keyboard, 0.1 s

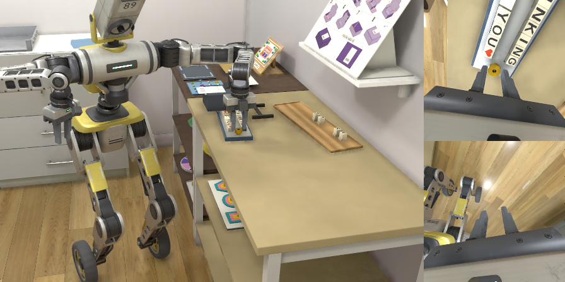R -473 689 1419, -11 99 7, -49 0 -87, 30. L 106 739 1633, 0 100 0, 96 0 28, 30. Base. Camera 792, 0 44 90, 100 -1 0

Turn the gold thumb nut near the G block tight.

L> q12
